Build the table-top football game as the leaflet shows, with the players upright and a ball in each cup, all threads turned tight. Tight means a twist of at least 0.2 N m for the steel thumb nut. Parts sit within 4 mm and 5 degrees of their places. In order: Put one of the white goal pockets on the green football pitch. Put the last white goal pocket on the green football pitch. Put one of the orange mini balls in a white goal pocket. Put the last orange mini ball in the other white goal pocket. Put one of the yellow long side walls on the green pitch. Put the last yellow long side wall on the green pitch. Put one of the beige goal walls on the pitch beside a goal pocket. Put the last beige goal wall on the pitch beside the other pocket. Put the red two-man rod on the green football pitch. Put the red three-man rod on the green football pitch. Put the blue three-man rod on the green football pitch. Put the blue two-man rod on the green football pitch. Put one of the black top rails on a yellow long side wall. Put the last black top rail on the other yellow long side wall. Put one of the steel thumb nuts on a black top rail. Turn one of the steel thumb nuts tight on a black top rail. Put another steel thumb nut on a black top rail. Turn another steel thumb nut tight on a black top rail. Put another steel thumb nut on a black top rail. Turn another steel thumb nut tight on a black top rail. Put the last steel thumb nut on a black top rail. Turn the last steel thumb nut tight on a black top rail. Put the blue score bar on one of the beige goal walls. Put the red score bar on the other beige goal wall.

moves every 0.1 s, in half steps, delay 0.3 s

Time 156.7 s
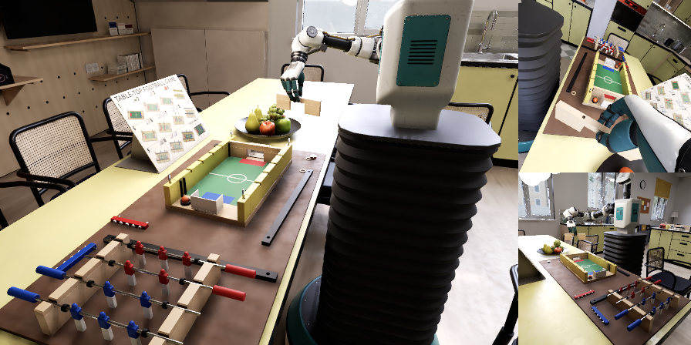C527 R535579574516598487439500421007t515536625i524559625m506558625r490543556l478541551e618537593

B500559501
B500564501
B500568501
B500571501
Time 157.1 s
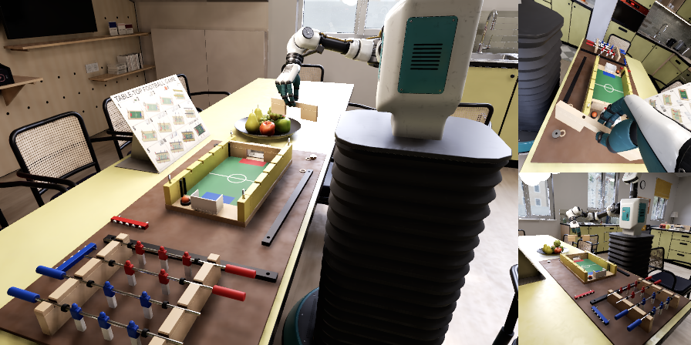C527 R529579556517598488439500421007t515536625i524559625m506558625r490543556l478541551e612538575

B500573502
B500574501
B500574501
Rt500511497m500491496 B500573501
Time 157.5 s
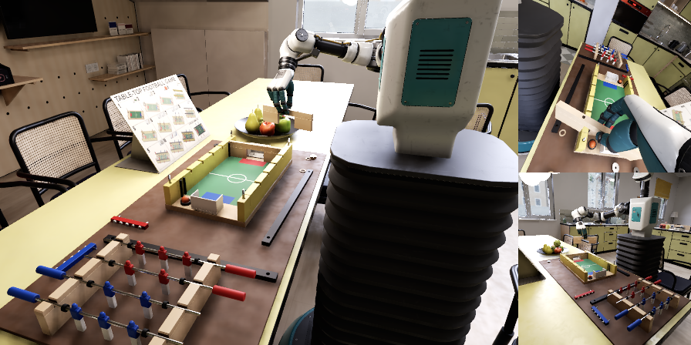C527 R520579529517598488439501421007t515536625i524559625m506558625r490543556l478541551e603537548

B500570501
B500566501
B500561501
B500557501
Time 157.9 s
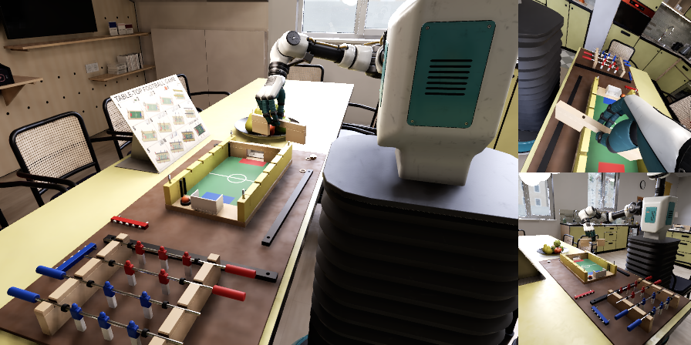C527 R511579499517598488439501420007t515536625i524559625m506558625r490543556l478541551e594537519

B500550501
B500544501
B500536500
B500528500
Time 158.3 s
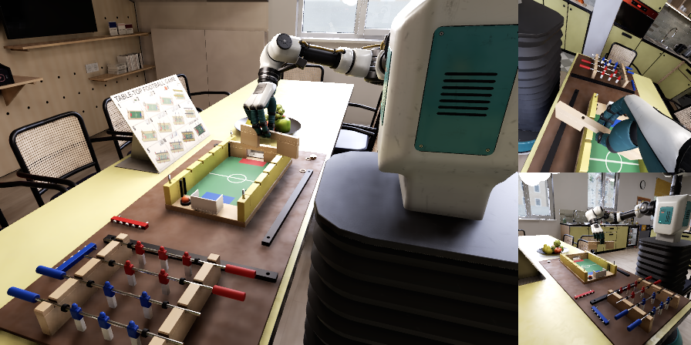C527 R504579477517598488440501420007t515535625i524558625m507557625r490543556l478541551e586537494

B500519500
B500511501
B499505504
B497506515
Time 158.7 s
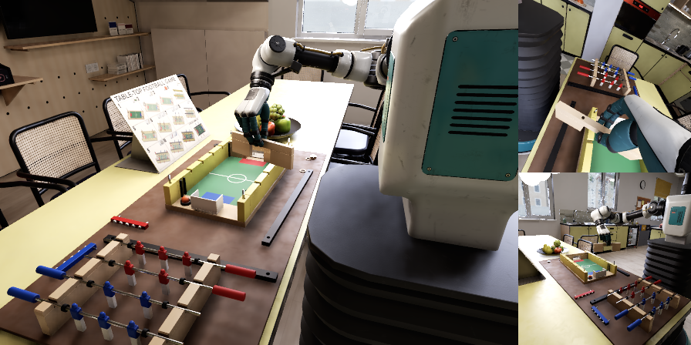C527 R498579458517598488440501420007t515535625i524558625m507557625r490543556l478541551e581537479

B493513531
B490521548
B487527561
B486529567
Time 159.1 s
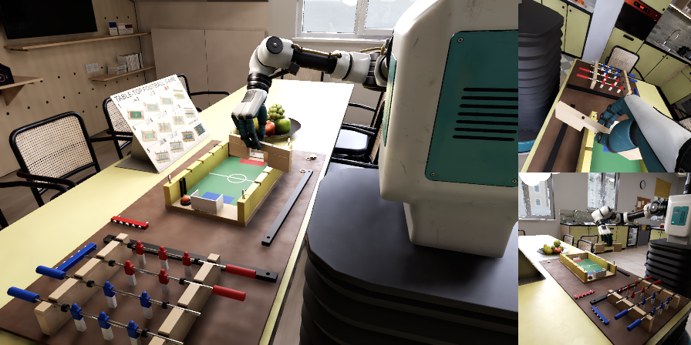C527 R497579455517598488440500420007t515535625i524558625m507557625r490543556l478541551e578537476

B485529567
R503498504 B487527562
B489522552
B492515537
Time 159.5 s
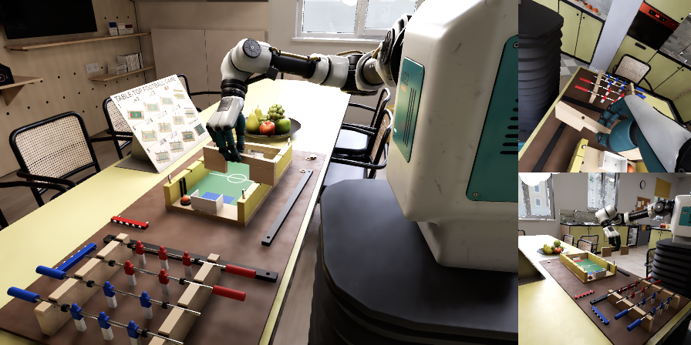C527 R482579431519598491455501411007t515535625i524558625m507557625r490543556l478541551e560538466

B496508519
hold
Rt500513496i499496499
hold
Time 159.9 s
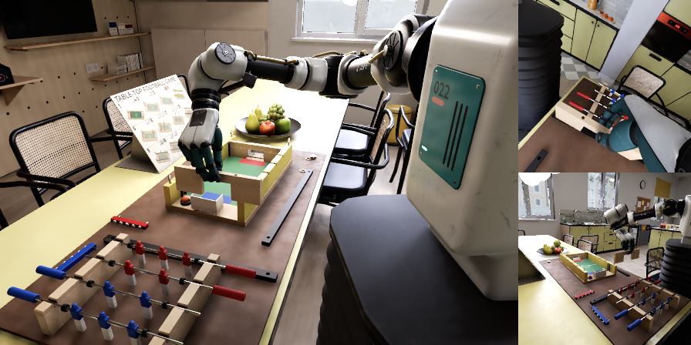C527 R473579408520598494469501405007t515535625i524558625m507557625r490543556l478541551e545537455

hold
hold
R497500517
R493506546499502502500
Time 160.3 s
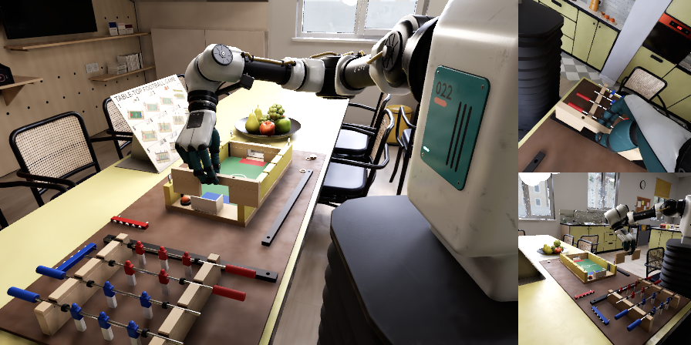C527 R473579408520598494470500405007t515535625i523558626m507557625r490543556l478541551e544537454

R489510578
R486512595499502502500
R485516606499502502500
R482516607499502502500
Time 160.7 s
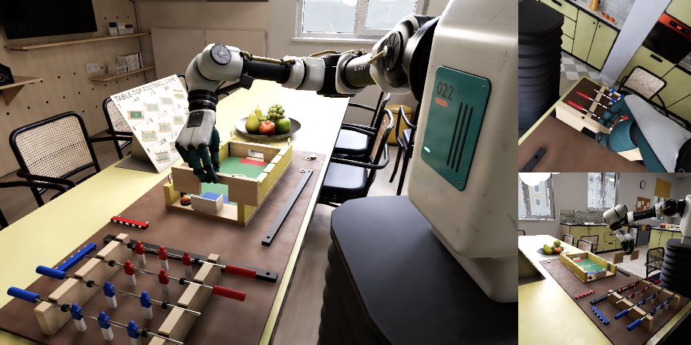C527 R472580411520598494470500405007t515535625i523558626m507557625r490543556l478541551e545535455

R481516608499502502500
R484516608499502502500
R486522604
R488530592500502500500
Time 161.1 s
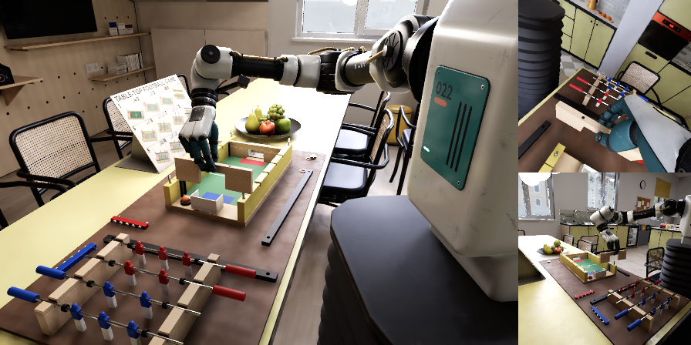C527 R469584433518598492468498405007t515535625i523558626m507557625r490543556l478541551e544536454

R492540552
R497542517
R501526498
R504508497
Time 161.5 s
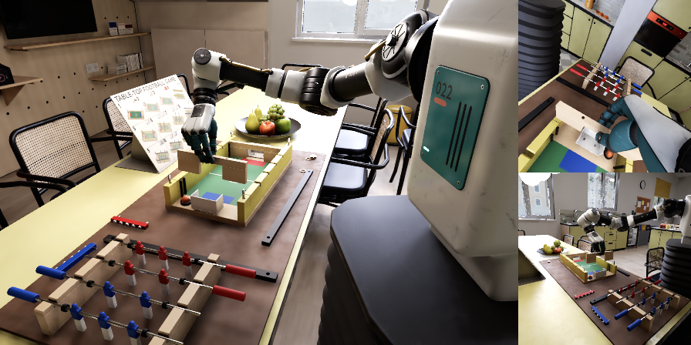C527 R465589454517598490466496406007t515535625i523558626m507557625r490543556l478541551e533545449

R504496497
hold
hold
hold
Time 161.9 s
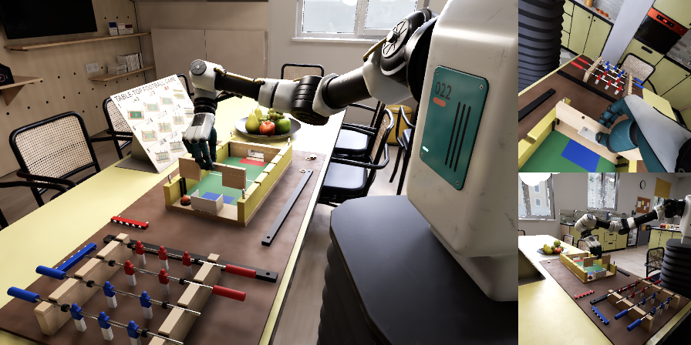C527 R465595456518598490466497406007t515535625i523558626m507557625r490543556l478541551e530549446

hold
R504494497
hold
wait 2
R502500497506500497500
